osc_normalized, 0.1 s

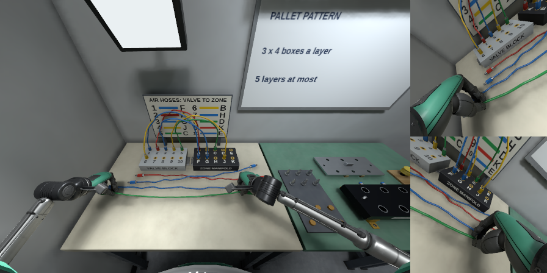R 382 -157 60, -1 3 -100, 100 -1 -1, 2, tips 15 37 125, 25 54 126, 6 54 126, -10 42 56, -22 42 51. L 380 392 62, -1 -2 -100, -100 0 1, 1, tips 16 -36 126, 25 -51 126, 7 -52 126, -10 -42 57, -22 -42 51. Base. Head 0 40. Camera 89 0 617, 76 0 -65, 0 -100 0

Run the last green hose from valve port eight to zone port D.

[0.128, -0.028, 0.048, 0.000, 0.000, 0.000, 1.00, 0.000, 0.000, 0.000, 0.000, 0.000, 0.000, 0.000, 0.000, 0.000, 0.000, 0.000, 0.000, 0.000, 0.000, 0.000, 0.137, -0.027, 0.051, -0.001, -0.010, 0.000, 1.00, 0.000, 0.000, 0.000, 0.000, 0.000, 0.000, 0.000, 0.000, 0.000, 0.000, 0.000, 0.000, 0.000, 0.000, 0.000, 0.000, 0.000, 0.000, 0.000, 0.000]
